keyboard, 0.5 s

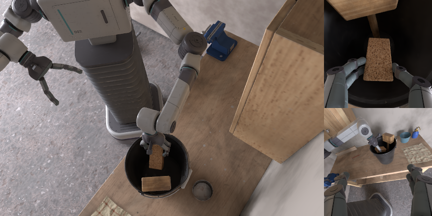R -452 877 518, 68 64 -36, -61 23 -76, 126, tips 0 -75 146, 12 74 147, -12 74 147. L -135 1145 332, 2 98 -22, -98 6 19, 54, tips 0 37 145, 12 -34 146, -12 -34 146. Camera 1381, -9 90 42, 100 10 0

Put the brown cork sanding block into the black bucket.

L> f99 s2 i10 j1 x15
